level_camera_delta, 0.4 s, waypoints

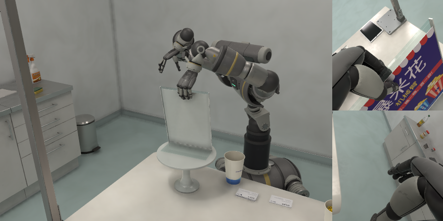R 6 457 1650, 0 100 0, -98 0 -21, 81, tips 13 -10 103, 18 89 104, 3 90 105, -11 90 102, -24 88 86. L 60 462 1262, 3 95 30, 64 -24 73, 0, tips 15 -33 104, 17 -46 106, 5 -43 105, -10 -39 102, -23 -39 91. Camera 930, -1 38 92, 100 4 0

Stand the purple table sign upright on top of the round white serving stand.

R500500500 L491506487500499501500t495466478i498524486m499510494r500503498l499499501
